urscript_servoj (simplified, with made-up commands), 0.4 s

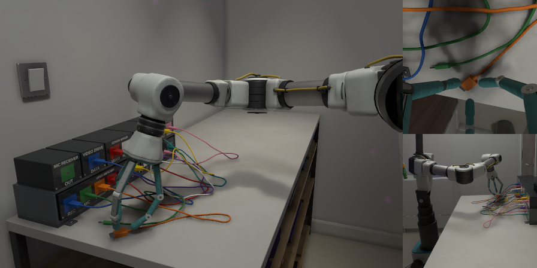R joints 89 32 -78 96 -102 79 90, 601 25 32, 22 26 -94, -88 47 -7, 33, tips 0 -23 199, 20 12 199, -20 11 200. Torso joints 247. Base. Camera 199 549 393, 37 -89 -25, -93 -38 -1
servoj([1.5459, 0.5529, -1.3554, 1.6672, -1.7722, 1.3750, 1.5688])
rq_move(206)
set_thumb([0.000, -0.023, 0.199])
set_index([0.020, 0.012, 0.199])
set_middle([-0.020, 0.011, 0.200])
set_torso([0.247])
set_base([0.000, 0.000, 0.0000])

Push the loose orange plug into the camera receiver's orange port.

servoj([1.5149, 0.5538, -1.3693, 1.6620, -1.7993, 1.3463, 1.5631])
rq_move(218)
set_thumb([0.000, -0.019, 0.199])
set_index([0.016, 0.009, 0.199])
set_middle([-0.015, 0.008, 0.200])
set_base([0.000, 0.000, 0.0001])
